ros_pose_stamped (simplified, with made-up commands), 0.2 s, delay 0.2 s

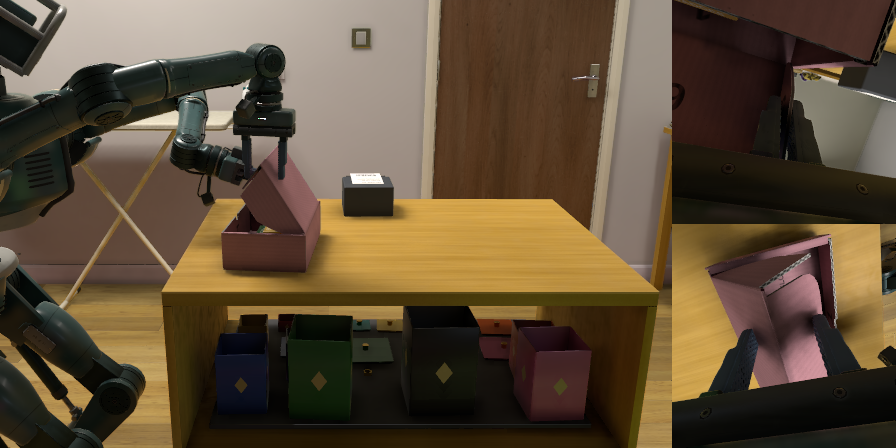R 571 -53 181, -2 1 -100, -100 3 2, 54. L 571 117 120, 95 4 -31, -6 100 -5, 8. Base. Camera 791 -1368 483, -6 95 -29, 100 6 0
right_pose: {position: {x: 0.5711, y: -0.0528, z: 0.1811}, orientation: {x: 0.696, y: -0.717, z: -0.011, w: 0.006}}
right_gripper: {position: 0.0537}
left_pose: {position: {x: 0.5709, y: 0.1168, z: 0.1204}, orientation: {x: -0.040, y: 0.809, z: -0.005, w: 0.586}}
left_gripper: {position: 0.0082}
base: {forward: 0.0000, left: 0.0000, turn_left: 0.000}

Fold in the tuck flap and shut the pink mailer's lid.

right_pose: {position: {x: 0.5714, y: -0.0524, z: 0.1797}, orientation: {x: 0.697, y: -0.717, z: -0.012, w: 0.007}}
right_gripper: {position: 0.0520}
left_pose: {position: {x: 0.5679, y: 0.1166, z: 0.1207}, orientation: {x: -0.036, y: 0.812, z: -0.007, w: 0.583}}
left_gripper: {position: 0.0242}
base: {forward: 0.0000, left: 0.0002, turn_left: 0.000}
